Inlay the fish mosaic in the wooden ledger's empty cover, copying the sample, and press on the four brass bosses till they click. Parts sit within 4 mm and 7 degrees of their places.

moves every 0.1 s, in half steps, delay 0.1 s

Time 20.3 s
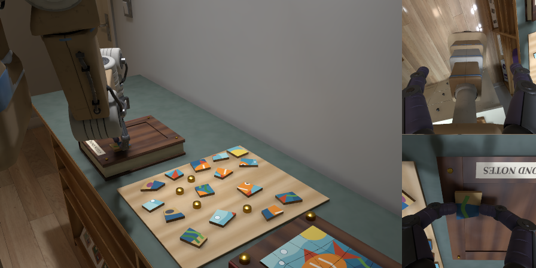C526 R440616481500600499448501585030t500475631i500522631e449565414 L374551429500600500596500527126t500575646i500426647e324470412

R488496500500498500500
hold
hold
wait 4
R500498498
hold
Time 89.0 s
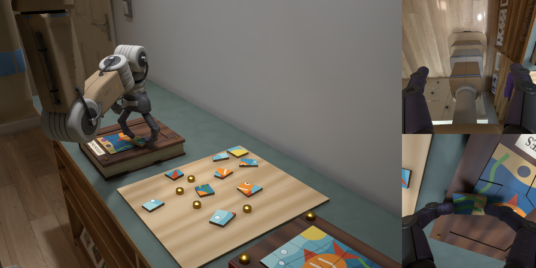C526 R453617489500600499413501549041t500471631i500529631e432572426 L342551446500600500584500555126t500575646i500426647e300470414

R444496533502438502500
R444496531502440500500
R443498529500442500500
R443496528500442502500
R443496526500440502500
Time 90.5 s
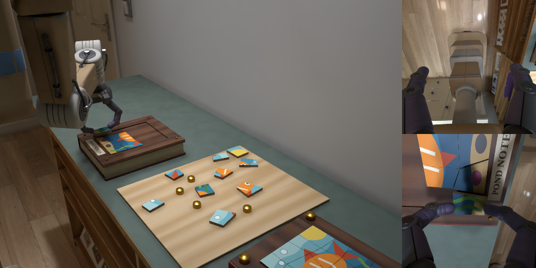C526 R422616506500600500417500445041t500471631i500529631e424571440 L342551446500600500584500555126t500575646i500426647e300470414

hold
R502500498500498500500
R502504500
R502506500
R502506498
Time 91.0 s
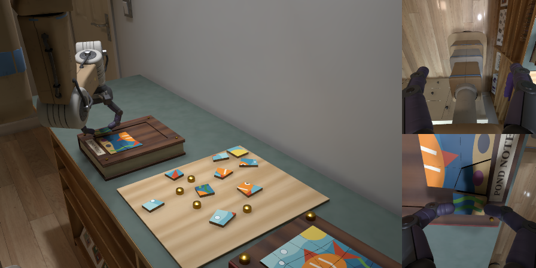C526 R423617506500600500417500444041t500471631i500529631e424571440 L342551446500600500584500555126t500575646i500426647e300470414

R499506496
R499504496
R499502496
R500502498
hold
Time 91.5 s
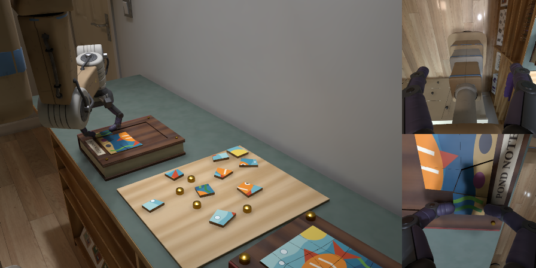C526 R423620506500600500417500444041t500471631i500529631e425571439 L342551446500600500584500555126t500575646i500426647e300470414

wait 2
R499498496t500505498i500493497
Rt500499500i500499500
Rt500498500i500502500
Rt500497500i500503500
Rt500497500i500502500
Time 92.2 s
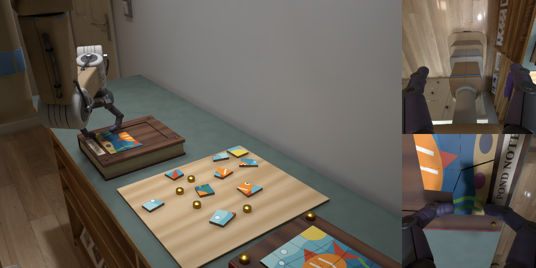C526 R423620506500600500417500444043t500470631i500530631e425571439 L342551446500600500584500555126t500575646i500426647e300470414

hold
R500492498
R500488498
R505486491500504500500
R514484484500512500500
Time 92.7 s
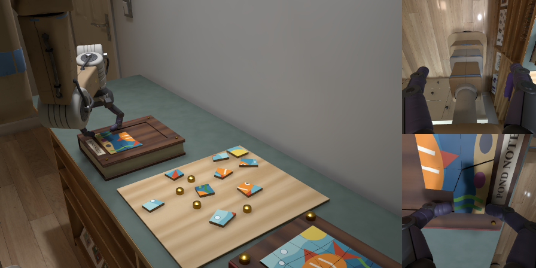C526 R423619506500600500417500444047t500468631i500531631e425571439 L342551446500600500584500555126t500575646i500426647e300470414

R531486472500522500500i500498499
R549488457500534500500t500504499i500492497
R562490446500544500500t500501500i500497499
R574494436500550498500t500505498i500492498e518506451
R582498429500554498500t500501500i500502502e518504449
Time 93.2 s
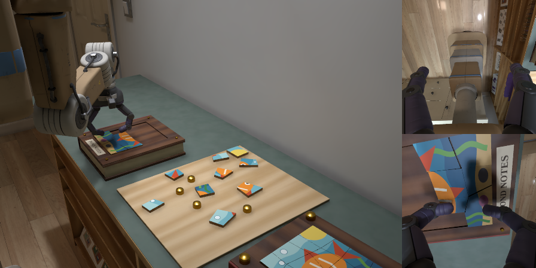C526 R436616496499600501404500472040t500470630i500527629e426572428 L342551446500600500584500555126t500575646i500426647e300470414

R582498431500554500500t500501500e508500455
R582498431498556500500
R582498429498556498500
R584498429500556498500
R584498431500556498500
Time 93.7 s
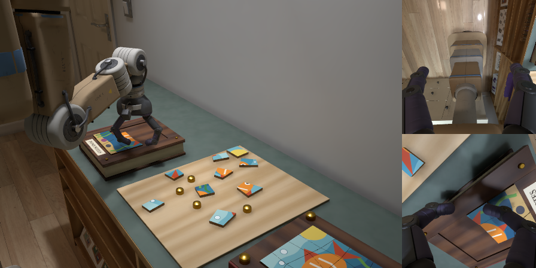C526 R458616477499600500403499524040t500472630i500528631e426572418 L342551446500600500584500555126t500575646i500426647e300470414

R582504431498556498500
R580516431498556498500
R580526435500556498500
R580530435500556498500
R573530438498552498500
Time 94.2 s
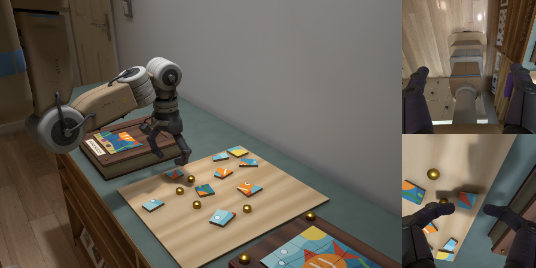C526 R481621459499600501429499570040t500472630i500528631e428572419 L342551446500600500584500555126t500575646i500426647e300470414

R567526443498548498500
R556516452500540498500
R542508464500530498500
R527504476498520498500
R518500486498512498500
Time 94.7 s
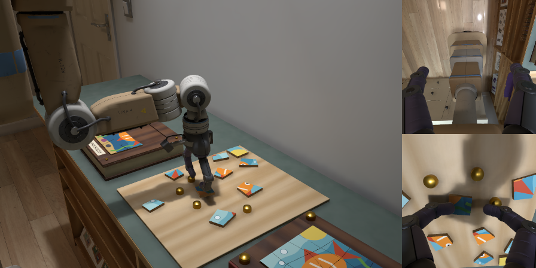C526 R496626446500600501460499592040t500472630i500528631e434572422 L342551446500600500584500555126t500575646i500426647e300470414

R509498491500506500500
hold
hold
R500506498
R502514500500498498500
